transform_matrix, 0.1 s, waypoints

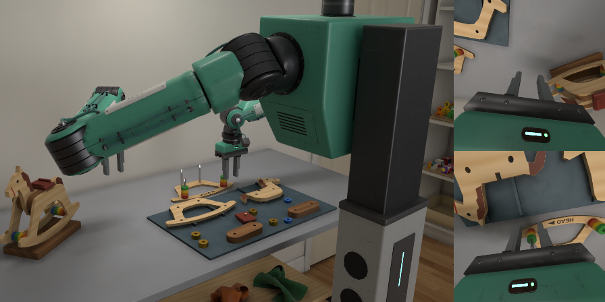R 544 -104 66, 1 0 -100, 1 100 0, 34. L 561 334 176, 0 -1 -100, 0 100 -1, 34. Base. Camera -684 951 673, 73 -61 -31, -64 -77 2
right matrix: -1.000 0.008 0.007 0.544 0.008 1.000 0.002 -0.104 -0.007 0.002 -1.000 0.066; gripper: 0.034
left matrix: -1.000 0.005 -0.002 0.561 0.005 1.000 -0.009 0.334 0.002 -0.009 -1.000 0.176; gripper: 0.034
base: 0.000 0.000 0.000

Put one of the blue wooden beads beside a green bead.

right matrix: -0.995 0.103 0.001 0.423 0.103 0.995 0.001 -0.093 -0.001 0.001 -1.000 0.066
left matrix: -1.000 0.005 -0.002 0.561 0.005 1.000 -0.008 0.334 0.002 -0.008 -1.000 0.176
